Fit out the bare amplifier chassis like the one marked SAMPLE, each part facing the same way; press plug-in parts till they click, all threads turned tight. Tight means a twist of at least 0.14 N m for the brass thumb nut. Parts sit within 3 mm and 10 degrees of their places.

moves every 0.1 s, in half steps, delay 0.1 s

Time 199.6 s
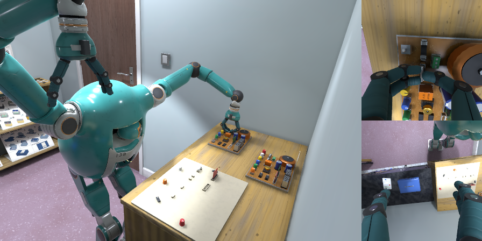C523 R437537386500600500561500579126t500425646i512574647m488574647e373515397 L582642554495600505583507445001t500509630i512491630m488492631e523555582

L498504500
L498504500
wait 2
L498502500
L498500500
hold
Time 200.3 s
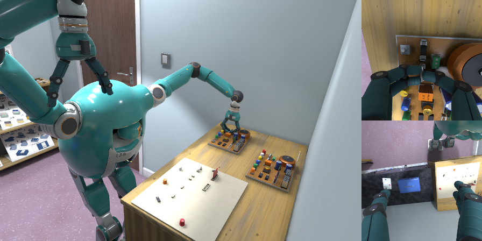C523 R437537386500600500561500579126t500425646i512574647m488574647e373515397 L582642555495600505583507444001t500509630i512492629m488492630e523555582

L500502500
hold
L500504500
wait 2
L500502500
L500500500
hold
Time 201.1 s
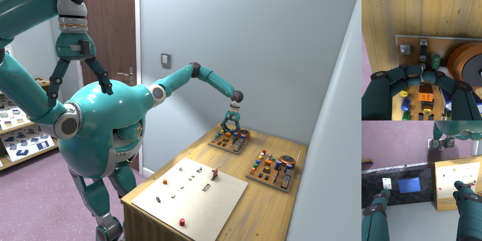C523 R437537386500600500561500579126t500425646i512574647m488574647e373515397 L582642555495600505583507444001t500510630i512492629m488492630e523555582

hold
L500502502
L500504502
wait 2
L500502500t500498499m500502499
Lt500500501m500501500
L500500500t500502500i500498500m500498500
Lt500503500i500497500m500497500
L500494500t500505500i500495500m500495500
L500490500t500495500i500503501m500505500
L500490500t500494500i500504501m500505500
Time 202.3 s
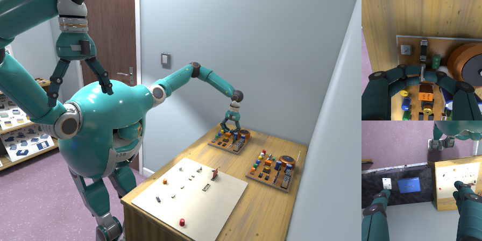C523 R437537386500600500561500579126t500425646i512574647m488574647e373515397 L582641555495600505583507445007t500513630i512489629m488489630e523555582

L500494500i500504501m500505500
Lt500496500i500505501m500504500
Lt500499499i500501500m500501500
Lt500498498i500502499m500503499
L500502500t500497497i500502498m500503498
L500504500t500497498
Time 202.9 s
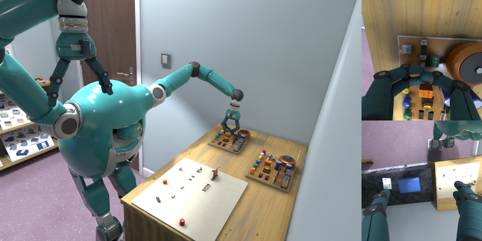C523 R437537386500600500561500579126t500425646i512574647m488574647e373515397 L582640555495600505583507445000t500506630i512494631m488495631e522554582

L500508500
L500510500t500499500i500501500m500501500
L500510500
L500512500m500502500
L500514500t500498499
